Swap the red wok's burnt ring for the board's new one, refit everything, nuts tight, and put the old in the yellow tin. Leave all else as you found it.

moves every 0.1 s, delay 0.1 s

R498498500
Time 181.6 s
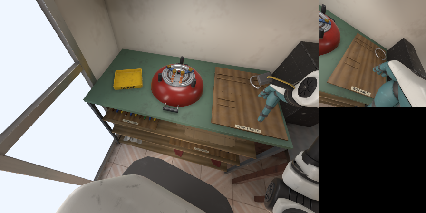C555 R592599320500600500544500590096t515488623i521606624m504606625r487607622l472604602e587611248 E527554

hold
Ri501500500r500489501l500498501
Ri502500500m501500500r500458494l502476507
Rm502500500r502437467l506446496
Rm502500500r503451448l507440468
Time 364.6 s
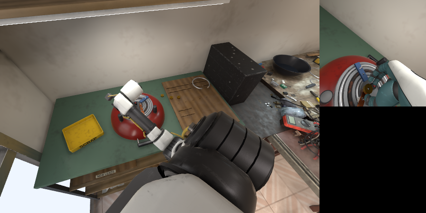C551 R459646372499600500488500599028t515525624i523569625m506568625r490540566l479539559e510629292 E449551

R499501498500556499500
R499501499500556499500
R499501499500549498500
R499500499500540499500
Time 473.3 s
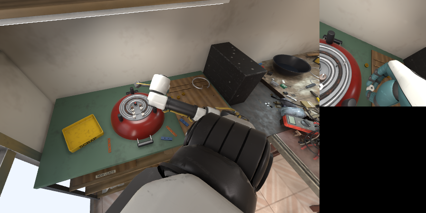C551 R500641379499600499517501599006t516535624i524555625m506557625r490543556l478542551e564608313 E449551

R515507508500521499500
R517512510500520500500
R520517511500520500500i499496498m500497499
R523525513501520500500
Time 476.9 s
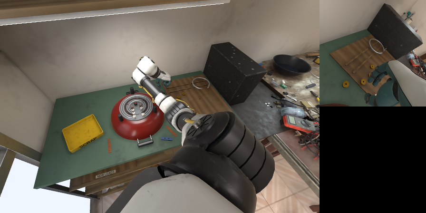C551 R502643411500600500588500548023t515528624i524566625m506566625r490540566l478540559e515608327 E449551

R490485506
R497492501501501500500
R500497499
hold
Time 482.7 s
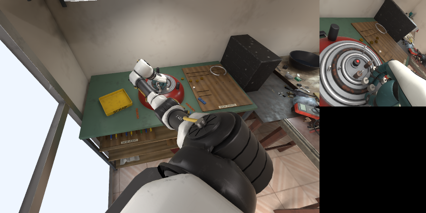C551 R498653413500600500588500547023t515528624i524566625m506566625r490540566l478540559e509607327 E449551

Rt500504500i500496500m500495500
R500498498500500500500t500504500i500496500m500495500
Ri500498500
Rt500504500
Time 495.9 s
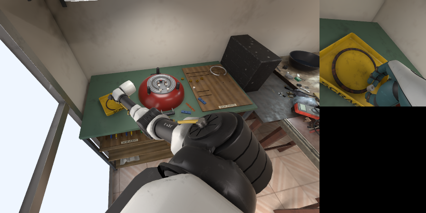C551 R437676402499600500443500582015t515532624i524562625m506561625r490540565l479539559e493610316 E449551

Rt500505500i500497500m500496500
Ri500497500
Rt500500499i500501501m500499500
Rt501505498i499499500m500497499r500500498l500500499
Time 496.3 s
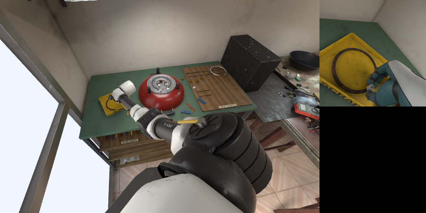C551 R437676402499600500443500582009t515535624i524560625m506558626r490540566l479539560e493610316 E449551

Rt501510496i499497498m500495497r500500497l501500497
Rt501507498i499497499m500496498r500500497
Rr500500497l501500497
Rt500508498i499496499m499495498r500500497
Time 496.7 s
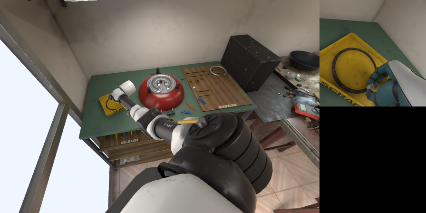C551 R437676402499600500443500582007t516536623i523560625m507557625r490540563l479539557e493610316 E449551

Rt500510497i499495498r500500497l500500498
R500497498r500500497l500500498
R500493498t500511496i500495498m500494497l500501498
R500488498500499499500t500511497r500501497l500501498
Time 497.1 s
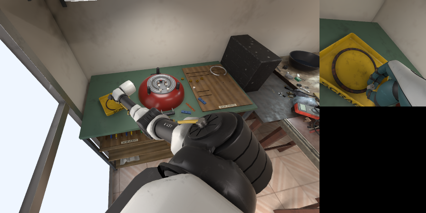C551 R437675402499600500442500582006t515537623i523559625m506557625r490540559l479540554e493610316 E449551

R500485499l500501498
R500484499500500500500
R501484499
R501483499r500501499l500501499
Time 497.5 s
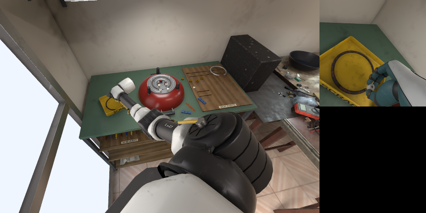C551 R437670402500600500442500582006t515537624i524559624m506557625r490541557l478541552e494611316 E449551

R500483499
R500485498
R500490498r499501499
hold
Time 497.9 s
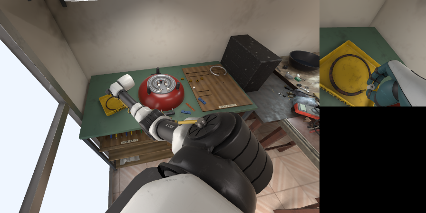C551 R437665402500600500442500582006t515537624i524559624m506557625r490542556l478541551e495612316 E449551

R501497499
hold
hold
R501493498500501500500
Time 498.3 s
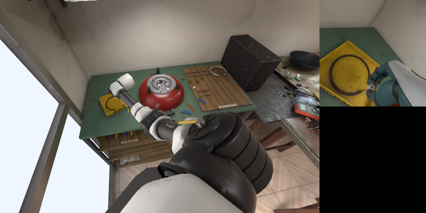C551 R437665402500600500442500582006t515537624i524559624m506557625r490542556l478542551e496612316 E449551

R503485499500502500500
R512478500500506500500
R524475500500512500500
R533475500500517500500
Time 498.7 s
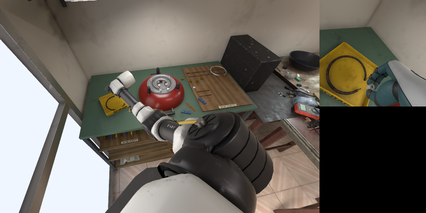C551 R442658402500600500450500586006t515537624i524559624m506557625r490542556l478542551e500614315 E449551

R536475501500519500500t500512496r500501500
R536475501500520499500t500514495i499494498m500493497
R536474501500520499500t501516494i498493498m500492497
R536476501500520500500t501516493m499491496
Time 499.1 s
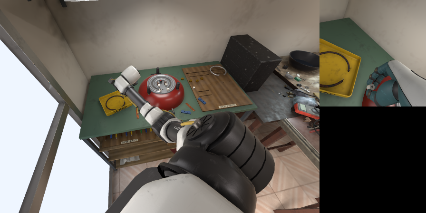C551 R456648404500600500475500597005t515538624i524559625m507557625r490543556l478542551e509617316 E449551

R537477501500520500500
R539481501500520499500t501515494i499492497
R540484501500519499500
R540490501499519500500
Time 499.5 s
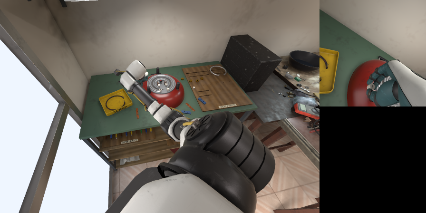C551 R472641405500600500503500600004t515538623i524559625m506557625r490543556l478542551e518617318 E449551

R542494501499519500500t500512496i498493498m500492497
R543497502500520499500t500509497i499495498m500494497
R544498502500520499500
R543498501500520499500
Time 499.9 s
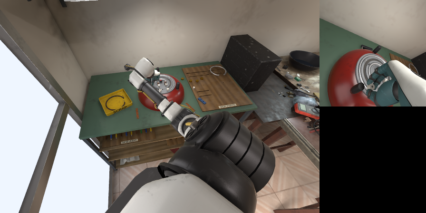C551 R489640406500600500531500595005t515537623i524559625m506556625r490543556l478542551e529615320 E449551

R543498501500520500500
R543498501500520500500
R543498502500519500500
R543498502500519499500
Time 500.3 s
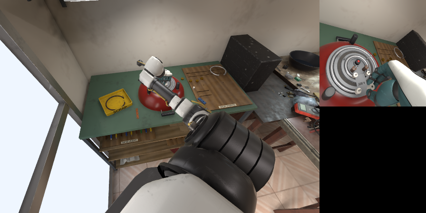C551 R507640407500600500555500583005t515537623i524559624m506556625r490543556l478542551e541611323 E449551

R544498502500520499500
R543498501500520500500
R543498501500520500500
R543497501500519500500
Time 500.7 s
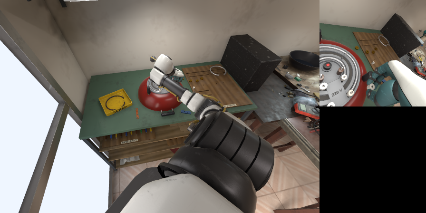C551 R524640408500600500576500565005t515537623i524559624m506556625r490543556l478542551e552603326 E449551

R542497502500519499500
R536497501500517499500
R527497500500513500500
R516496500500508500500
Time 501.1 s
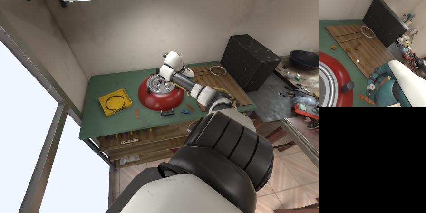C551 R539640409500600500589500545005t515537623i524559624m506556625r490543556l478542551e559596328 E449551

R507497500
hold
hold
hold
hold
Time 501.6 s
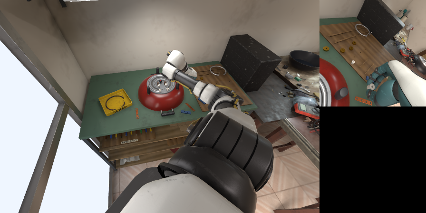C551 R541639410500600500591500542005t515537623i524559624m506556625r490543556l478542551e560595328 E449551

hold
B500497500
B499492500
B498487500
B498482500
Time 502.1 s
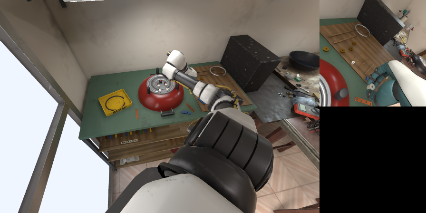C551 R542639410500600500591500542005t515537623i524559624m506556625r490543556l478542551e561595330 E449551

B497477501
B496473501
Rt499510497 B496469501
B496466500
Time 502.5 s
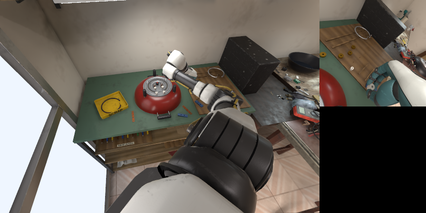C551 R541640410500600500591500542005t515537623i524559624m506556625r490543556l478542551e561595330 E449551

B496462500
B495459501
B495457501
B495457501
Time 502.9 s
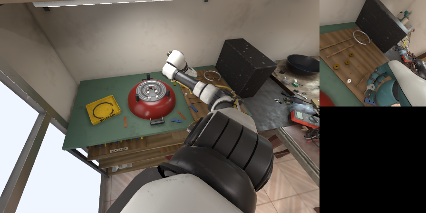C551 R541639410500600500591500542005t514537624i524558624m506556625r490543556l478542551e562595330 E449551

B494456501
B494456501
B495456501
B495457501
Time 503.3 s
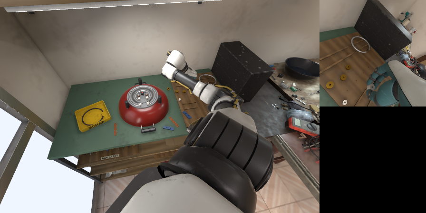C551 R541639410500600500591500542005t514537624i524558624m506556625r490543556l478542551e561595330 E449551

B495459501
B495461500
B495464500
B496467501
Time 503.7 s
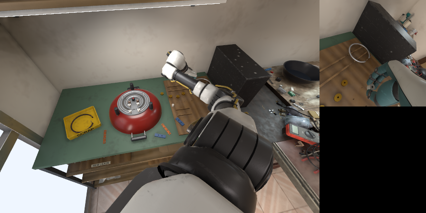C551 R541639410500600500591500542005t514537624i524558624m506556625r490543556l478542551e561595329 E449551

B497471501
R499498498 B497476500
B497480500
B498484500
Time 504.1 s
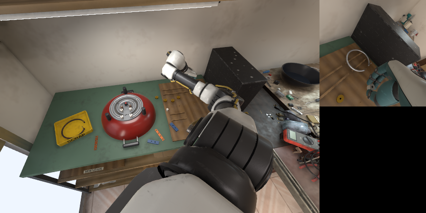C551 R541640409500600500591500542005t514537624i524558624m506556625r490543556l478542551e560595328 E449551

B499489500
hold
hold
hold
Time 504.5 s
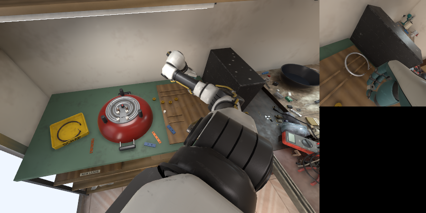C551 R540640409500600500591500542005t514537624i524558624m506556625r490543556l478542551e559595327 E449551

hold
hold
hold
hold
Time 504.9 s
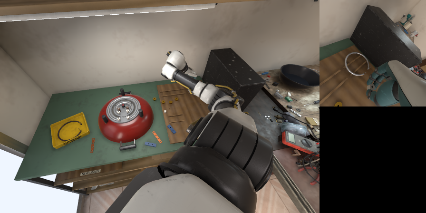C551 R541639410500600500591500542005t514537624i524558624m506556625r490543556l478542551e560595329 E449551

hold
Rt501511496i498496499
hold
hold
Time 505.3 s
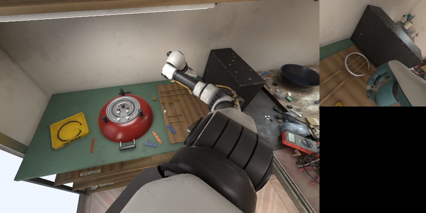C551 R541639410500600500591500542005t515537624i523559625m506556625r490543556l478542551e560595328 E449551

R501499499
R506503499
R514509500
R524516501
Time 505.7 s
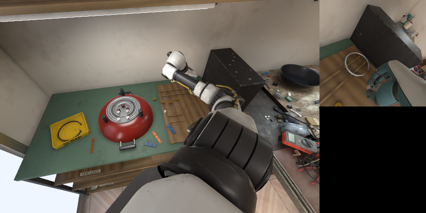C551 R543641410500600500591500542005t515537623i523559625m506556625r490543556l478542551e562594328 E449551

R533522502
R539526502
R541528502t499511496i499494498m500493497
R539527501t500513495i499493497
